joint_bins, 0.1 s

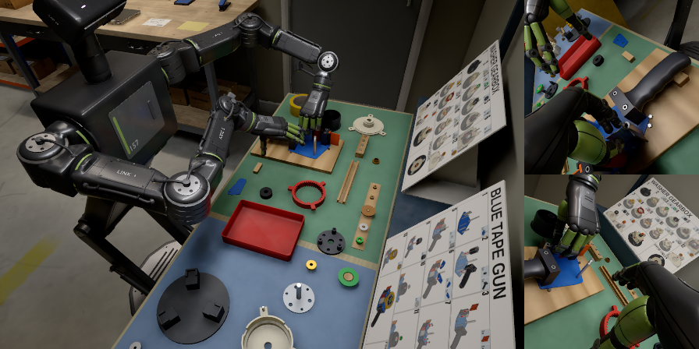R joints 80 -5 -89 101 30 -78 75, 405 215 129, 21 14 -97, 79 56 25, 96, tips 15 -12 123, 21 106 124, 4 106 125, -13 107 122, -28 104 102. L joints 96 67 -112 75 134 -79 -102, 434 394 69, 0 0 -100, 16 99 0, 12, tips 16 -34 124, 24 -60 125, 6 -61 125, -10 -40 66, -21 -39 60. Torso joints 436. Base. Camera 713 -524 799, -33 63 -70, 92 40 -7

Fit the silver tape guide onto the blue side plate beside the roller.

128 128 128 128 128 128 128 255 128 128 128 128 128 128 128 128 128 128 128 128 128 128 128 128 128 128 128 128 128 128 5 128 128 128 128 128 128 128 128 128 128 128 128 128 128 128 128 128 128 128
